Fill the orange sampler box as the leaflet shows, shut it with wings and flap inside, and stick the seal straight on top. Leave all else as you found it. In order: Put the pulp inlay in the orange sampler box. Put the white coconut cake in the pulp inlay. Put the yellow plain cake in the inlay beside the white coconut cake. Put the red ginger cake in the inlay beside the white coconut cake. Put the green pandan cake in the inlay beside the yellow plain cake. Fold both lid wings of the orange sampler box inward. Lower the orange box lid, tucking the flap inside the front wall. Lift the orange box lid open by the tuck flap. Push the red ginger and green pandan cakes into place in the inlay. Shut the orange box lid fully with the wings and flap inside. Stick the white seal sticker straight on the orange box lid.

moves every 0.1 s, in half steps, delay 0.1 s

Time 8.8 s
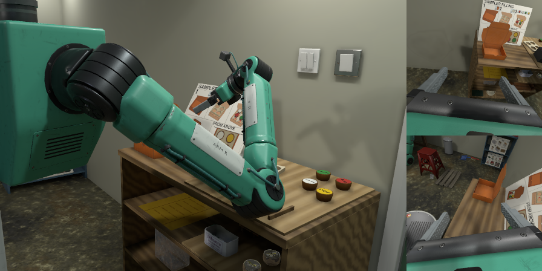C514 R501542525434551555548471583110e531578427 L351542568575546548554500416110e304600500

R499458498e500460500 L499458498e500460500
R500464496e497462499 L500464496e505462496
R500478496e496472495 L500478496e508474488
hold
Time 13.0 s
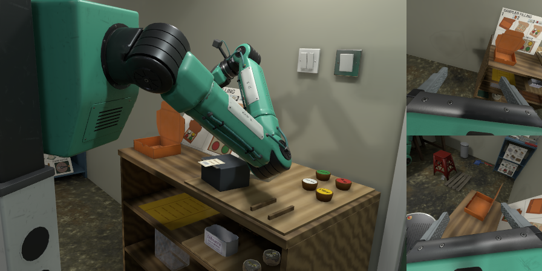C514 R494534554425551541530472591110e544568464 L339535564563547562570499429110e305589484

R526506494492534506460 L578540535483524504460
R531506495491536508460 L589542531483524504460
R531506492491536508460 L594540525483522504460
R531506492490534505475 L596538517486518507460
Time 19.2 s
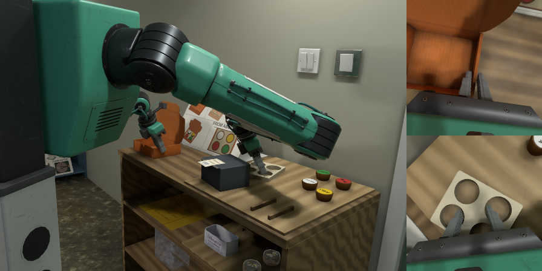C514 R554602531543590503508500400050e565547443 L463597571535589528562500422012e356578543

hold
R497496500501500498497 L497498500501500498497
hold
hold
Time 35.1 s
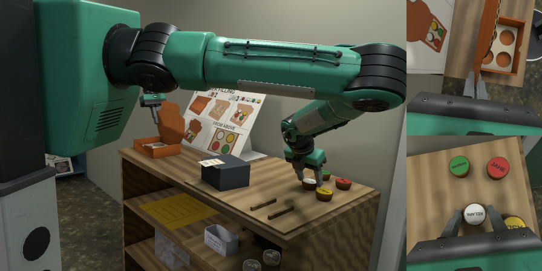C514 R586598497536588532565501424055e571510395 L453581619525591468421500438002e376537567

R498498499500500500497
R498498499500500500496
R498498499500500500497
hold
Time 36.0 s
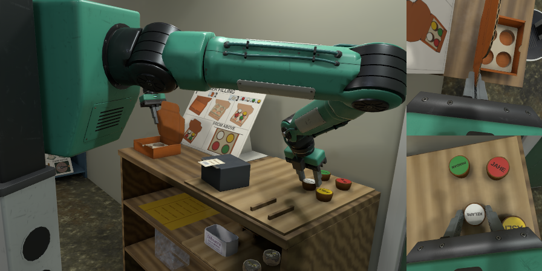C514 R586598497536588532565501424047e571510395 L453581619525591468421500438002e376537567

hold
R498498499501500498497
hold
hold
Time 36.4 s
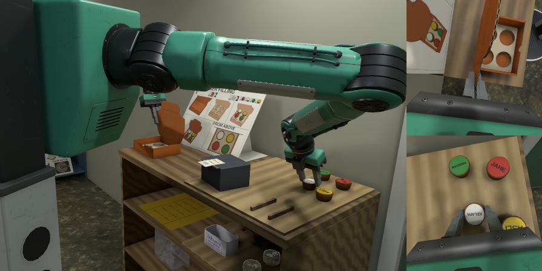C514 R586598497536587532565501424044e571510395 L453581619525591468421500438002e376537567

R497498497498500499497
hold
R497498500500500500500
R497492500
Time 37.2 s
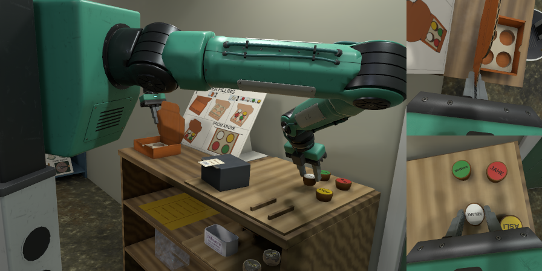C514 R585592497536588532565500424042e570508394 L453581619525591468421500438002e376537567

R421460559e517526560
R414470563497498500508e517532575
R412472566498498499508
R408476561
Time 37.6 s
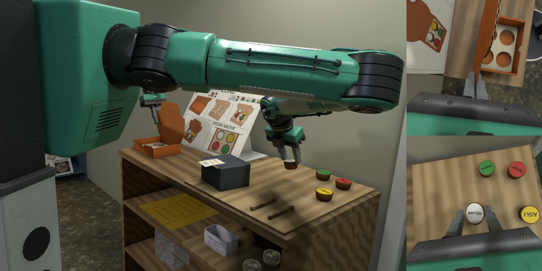C514 R568583511536588531566499425042e574515409 L453581619525591468421500438002e376537567

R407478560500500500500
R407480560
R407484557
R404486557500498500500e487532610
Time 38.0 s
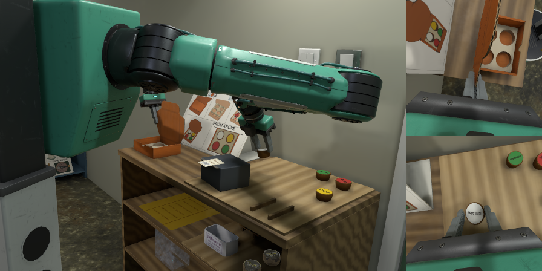C514 R548579524537588531566499425042e574524430 L453581619525591468421500438002e376537567

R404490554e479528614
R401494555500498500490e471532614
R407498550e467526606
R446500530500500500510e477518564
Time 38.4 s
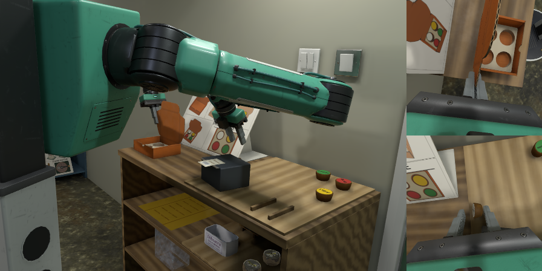C514 R529577535536588531567499425031e571529449 L453581619525591468421500438002e376537567

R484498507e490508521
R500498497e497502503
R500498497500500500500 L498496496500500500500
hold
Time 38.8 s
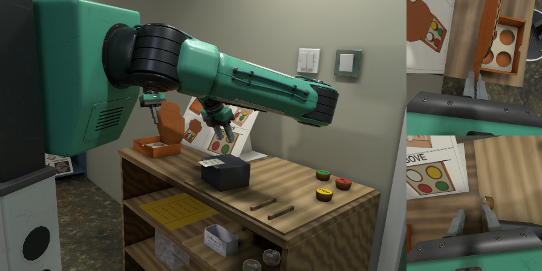C514 R523578539536588531566498425041e568531457 L453581619525591468421500438002e376537567

R497498500500500500516 L498498499
R501508508499506504500
R504522520496512507500
R508538528494518510500
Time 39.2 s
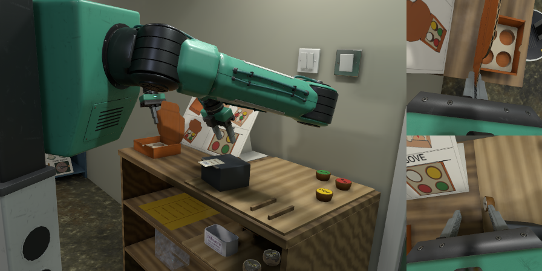C514 R523579541536589529564499423057e567532458 L453581619525591468421500438002e376537567

R508548533492522512500
R508550525495518509500
R505552510
R505538494500502503500
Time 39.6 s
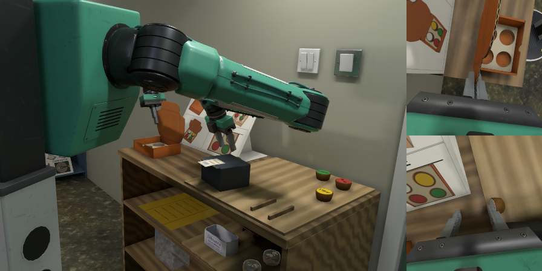C514 R525588547532592520554500416057e564536462 L453581619525591468421500438002e376537567

R509518484
R513504479
R513496479
R511494481
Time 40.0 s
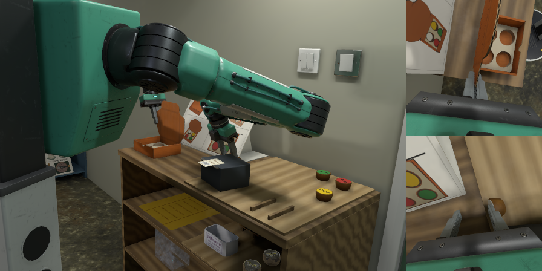C514 R527594544531593520553500415057e565538459 L453581619525591468421500438002e376537567

R510494479
R510494479
R513492479
R511476481500498500500
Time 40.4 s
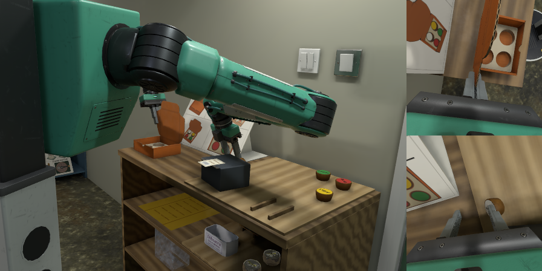C514 R530593540531593520553500415057e567536453 L453581619525591468421500438002e376537567

R511458481500494500500
R518460473501486498500
R527474462500478497500
R527484462498478499500
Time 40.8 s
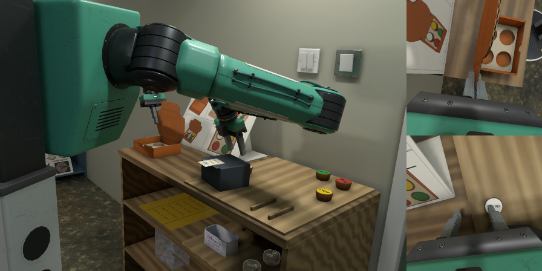C514 R534586534530593523560500420057e571531444 L453581619525591468421500438002e376537567

R522488471500482500500
R511494484500490500500
hold
hold
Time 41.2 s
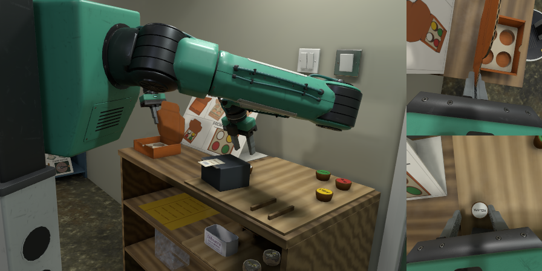C514 R538584529528593526568500427057e573528437 L453581619525591468421500438002e376537567

R501518496500500500500e500500500
R505538491
R506546490
R505546491
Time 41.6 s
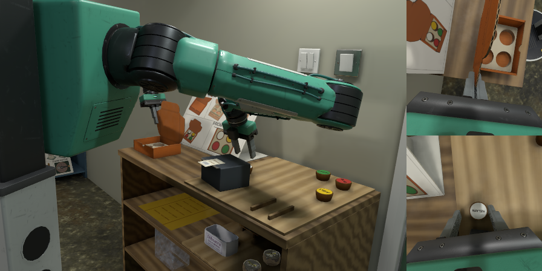C514 R539590528528593526568500427057e573529435 L453581619525591468421500438002e376537567

R502538494
R500528497
R497514500
hold
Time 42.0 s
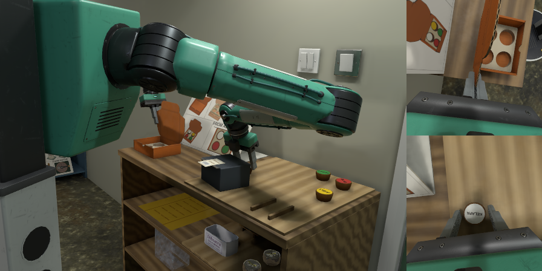C514 R540598527528593525568500427057e572531435 L453581619525591468421500438002e376537567

hold
R497498497500500500497
R498498499500500500496
R498498499500500500497
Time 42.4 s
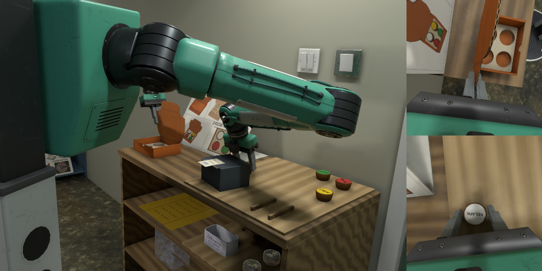C514 R540598527527593526568500427053e572532435 L453581619525591468421500438002e376537567

hold
R498498499500500500497
hold
R498498499500500500497
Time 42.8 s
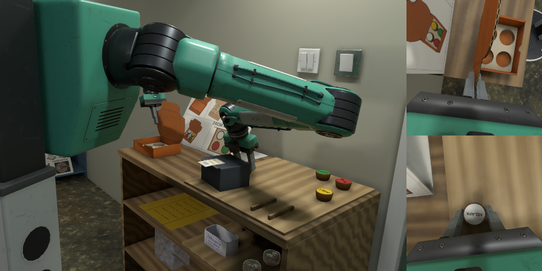C514 R540598528527593525568500427048e572532435 L453581619525591468421500438002e376537567

hold
hold
R498498499500500500497
hold
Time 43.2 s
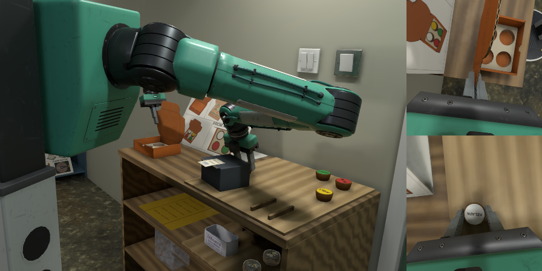C514 R540598528527593525568500427045e572532435 L453581619525591468421500438002e376537567

hold
R498498499500500500497
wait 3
R497498500500500500497
R496484499500500500496
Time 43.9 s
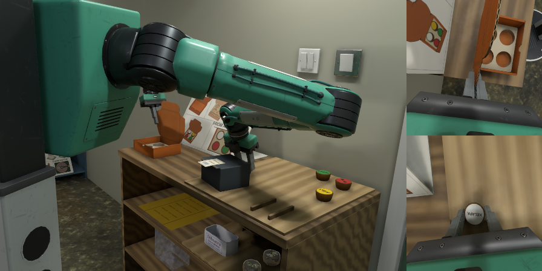C514 R540598528527593525568500427042e572532435 L453581619525591468421500438002e376537567

R496460499500500500509
R482446511501500498500
R462450528
R469472524
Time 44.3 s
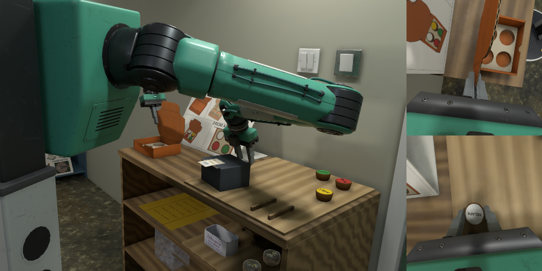C514 R537590529527593526568500427041e572531439 L453581619525591468421500438002e376537567

hold
hold
hold
R480496514
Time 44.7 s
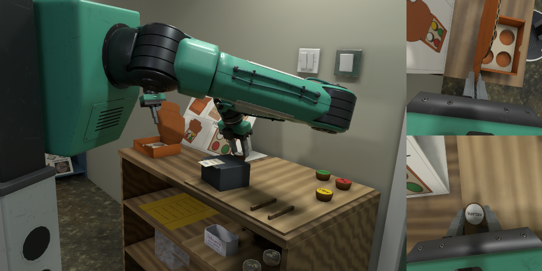C514 R535588532527593526568500427042e572531441 L453581619525591468421500438002e376537567

R457496532500500497500
R438496547501498496500
R425494557501498496500
R418492559501498496500
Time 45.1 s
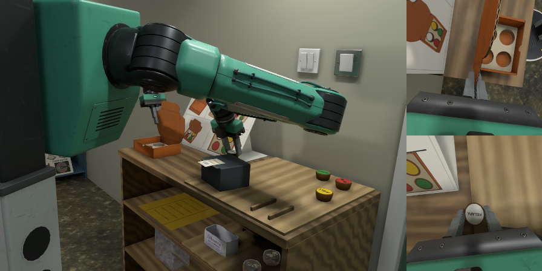C514 R527588538529592526569499427042e569534450 L453581619525591468421500438002e376537567

R415490559502498494500e453516602
R413488555
R410486550503498497500
R409484545504498495500
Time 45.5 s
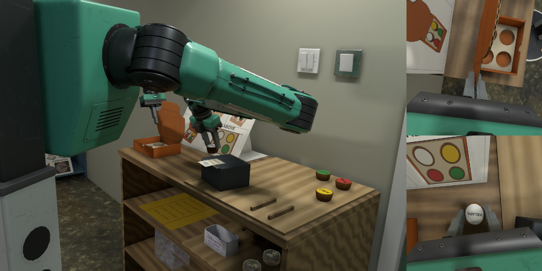C514 R509587551531591527569497428042e559538472 L453581619525591468421500438002e376537567

R408480543
R408480545503500497500e436486584
R409482548505500497500e436468584
R415486553e431478575
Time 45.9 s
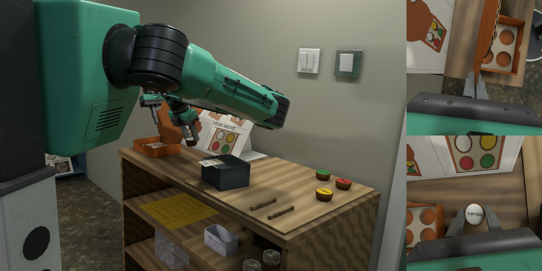C514 R490583562534590529570497428042e545539490 L453581619525591468421500438002e376537567

R418492559503500500500
R423498563503500500500
R426500568504500501500
R429504574504500501500
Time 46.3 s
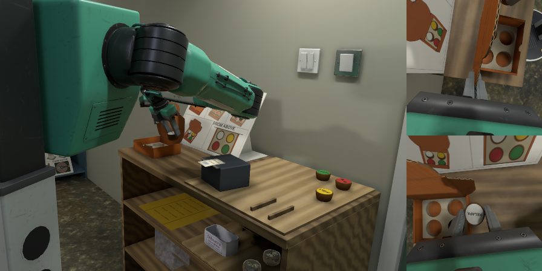C514 R469582577535588531570498428042e524536509 L453581619525591468421500438002e376537567

R435506573
R443510567506500500500
R455518559
R475526542
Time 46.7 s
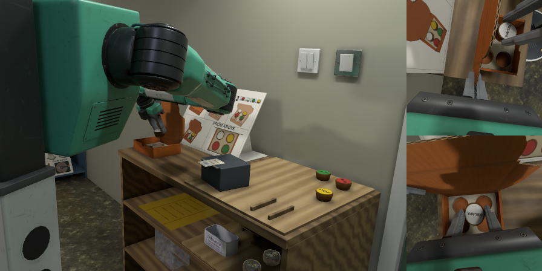C514 R456584593535587533569499428042e507535517 L453581619525591468421500438002e376537567

R492528528
R501518514
hold
R503498497
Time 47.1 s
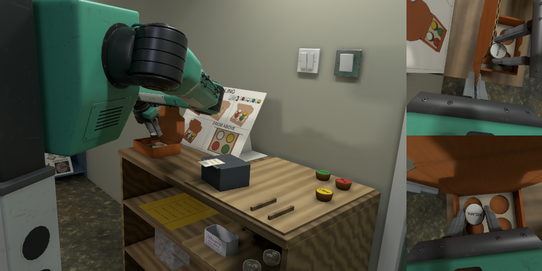C514 R453589599535587534569500428042e503537518 L453581619525591468421500438002e376537567

hold
hold
hold
R503498497
R504498495
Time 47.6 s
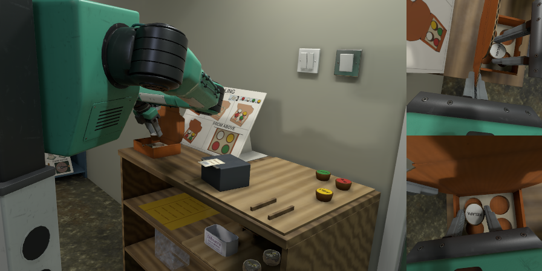C514 R454589599535587534569500428042e503537517 L453581619525591468421500438002e376537567

hold
hold
hold
R507508511499498502500
R512520523
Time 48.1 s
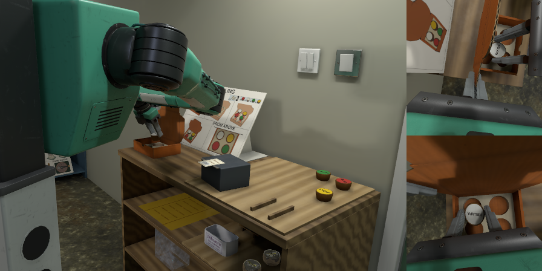C514 R454590599535587534570500428042e503537517 L453581619525591468421500438002e376537567

R511526518
R505528507
R503528500
R500524497
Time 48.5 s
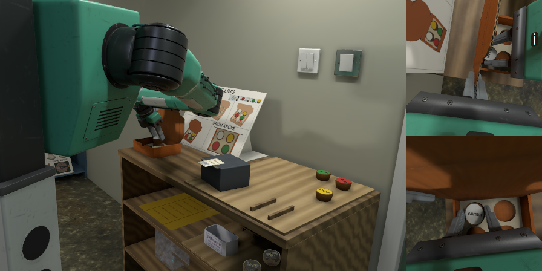C514 R456596602534588533570500428042e501539517 L453581619525591468421500438002e376537567

R501512496
R503502497500500500510
R501498498
hold
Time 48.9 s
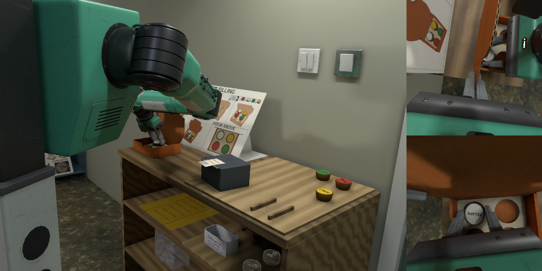C514 R456599602534588533570500429052e501540517 L453581619525591468421500438002e376537567

R500498497
hold
hold
R496478489
R493456478
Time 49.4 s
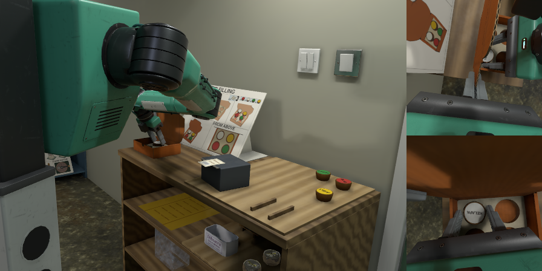C514 R455598602534588533570500428052e501540517 L453581619525591468421500438002e376537567

R501450462
R517458446498500499500
R543468434498502499500
R567476428498504499500
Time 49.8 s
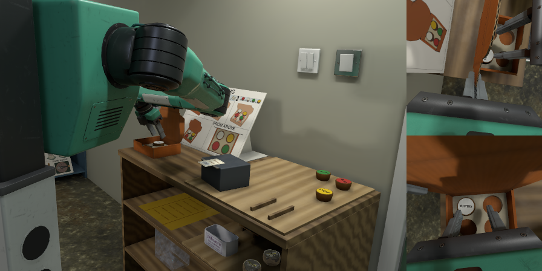C514 R459588591535588533570499428052e512537514 L453581619525591468421500438002e376537567

R579480426497504497500
R581482424497504497505
R579482426497504497500e585476457
R579484426e583464455
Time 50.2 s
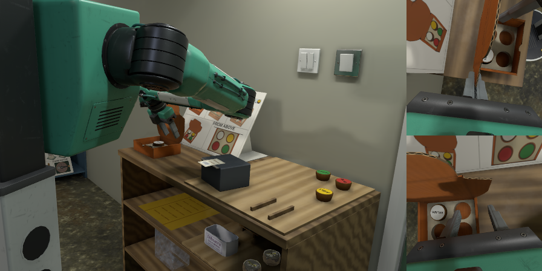C514 R473585577537587531568498427057e526537507 L453581619525591468421500438002e376537567

R578482427497504497500e578472449
R579484426e576482439
R581486427498504499500
R582488428497506497500
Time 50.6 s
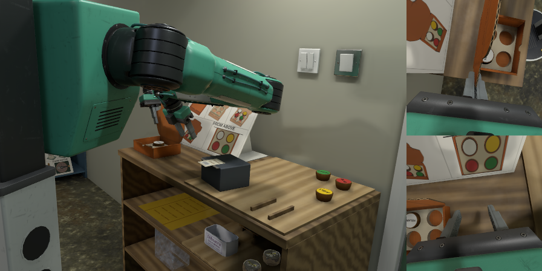C514 R493581560539587530566496425057e548530491 L453581619525591468421500438002e376537567

R581488430
R580490431498504499500
R581492430498504499500
R581492433498504499500
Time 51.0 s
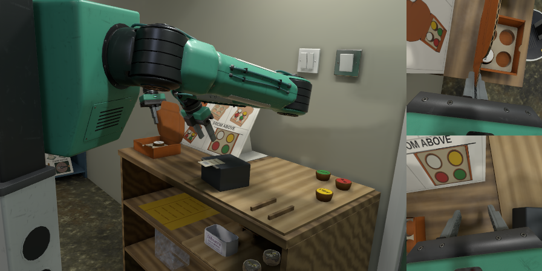C514 R511579544541587527564494423057e562528473 L453581619525591468421500438002e376537567

R581494433498504499500e549476405
R583496431500506500500
R581496433
R581498433500504500500
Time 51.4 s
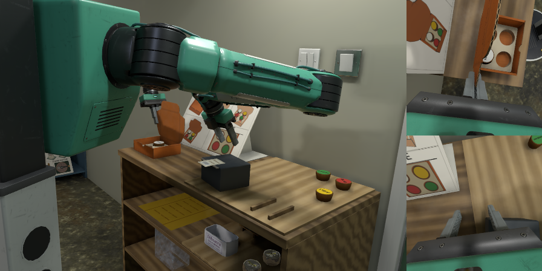C514 R527578531541587526561494421057e570524456 L453581619525591468421500438002e376537567

R581500433500504500500
R581502433500504500500
R580504434500504500500
R580504434501506498500
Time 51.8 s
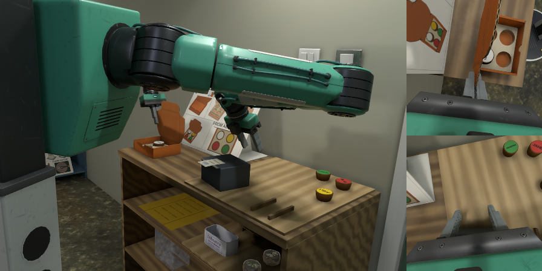C514 R547579515542587525559495419057e575518425 L453581619525591468421500438002e376537567

R578504433503506500500
R577506432502504501500
R578506430502504501500
R577506432502504501500
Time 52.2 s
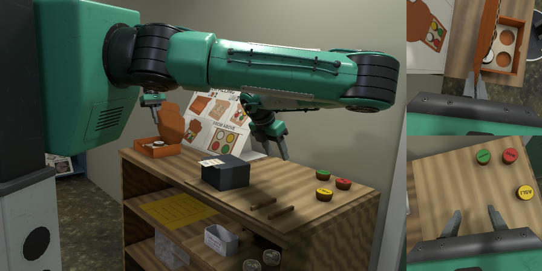C514 R563580502542587525556496418057e574513407 L453581619525591468421500438002e376537567

R577508432502504501500
R577508432502504501500
R573506433502504501500
R567504437502504501500e476478442
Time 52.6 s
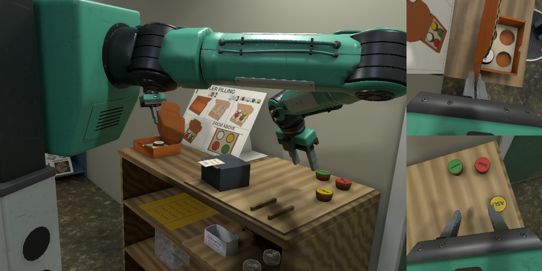C514 R582583485542588525554498416057e567502384 L453581619525591468421500438002e376537567

R554504449502504501500e480486459
R537502466503502500500
R516502482
R504498493
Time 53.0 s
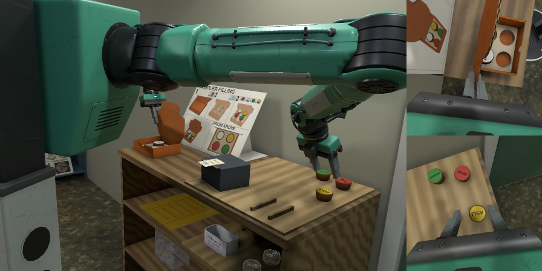C514 R591584477541588525552500415057e563500378 L453581619525591468421500438002e376537567

hold
hold
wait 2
R496498502
R494498500
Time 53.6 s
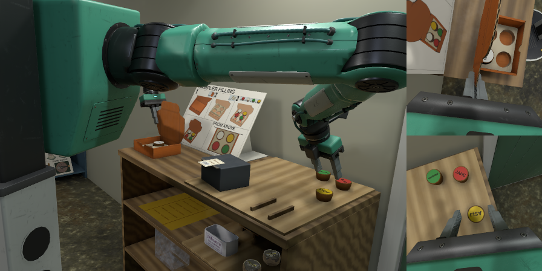C514 R591584477541587525552500415057e563500377 L453581619525591468421500438002e376537567

hold
hold
hold
R496518499
R496540499
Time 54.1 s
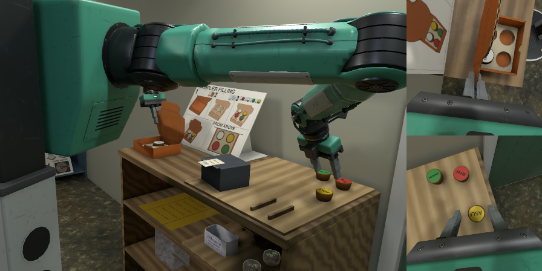C514 R591584477542587525552500415057e563500378 L453581619525591468421500438002e376537567

R498548499
R497546497502500501500
R496538499
R497526497
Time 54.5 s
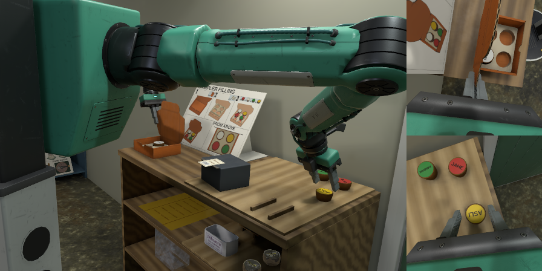C514 R590594477541588525552500415057e565501381 L453581619525591468421500438002e376537567

R497514497
hold
hold
R497496500500500500497
